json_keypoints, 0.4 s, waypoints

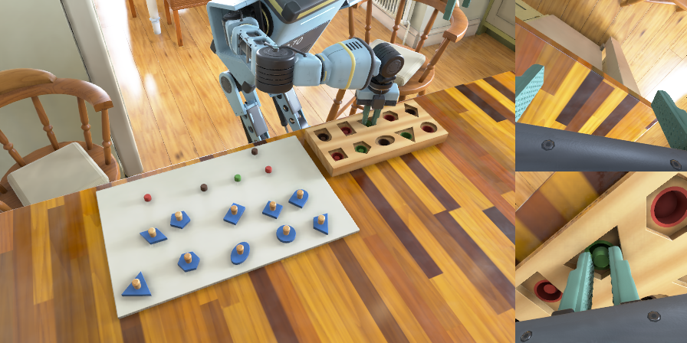R 505 -127 47, -1 0 -100, 73 69 -1, 17. L 487 291 246, 0 0 -100, 0 100 0, 110. Base. Camera 951 -1018 853, -49 46 -74, 69 73 0
{"right": {"points": [505.5, -127.4, 167.1, 491.0, -140.1, 47.3, 518.1, -114.6, 47.0]}, "left": {"points": [486.6, 290.8, 365.9, 487.2, 356.0, 246.1, 487.1, 226.0, 245.8]}, "base": [0.0, 0.0, 0.000]}

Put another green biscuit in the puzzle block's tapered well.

{"right": {"points": [505.6, -127.3, 161.5, 491.9, -139.3, 41.6, 517.5, -115.2, 41.4]}, "left": {"points": [486.8, 291.0, 365.8, 487.4, 356.2, 245.9, 487.3, 226.2, 245.7]}}
